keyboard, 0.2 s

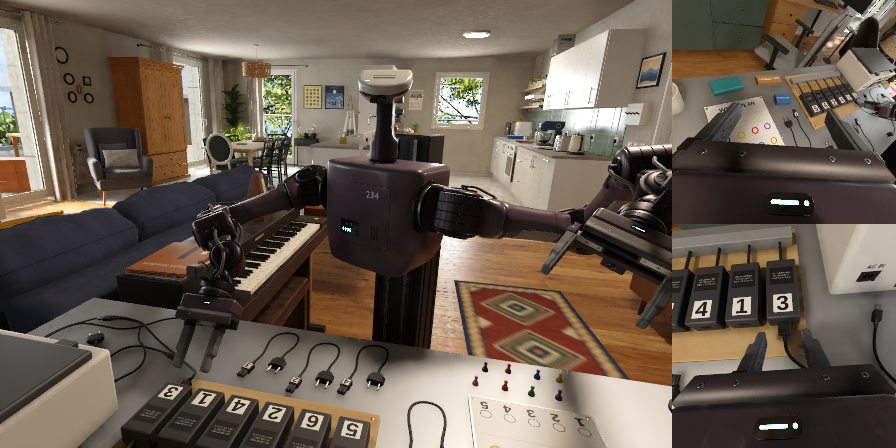R -251 443 611, -16 69 -70, -97 0 22, 45. L 346 215 469, -71 50 -50, -68 -29 67, 110. Base. Camera 1295, 1 27 96, 100 -2 0

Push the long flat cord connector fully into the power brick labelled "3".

R> d5 r30 w23 k1 z40
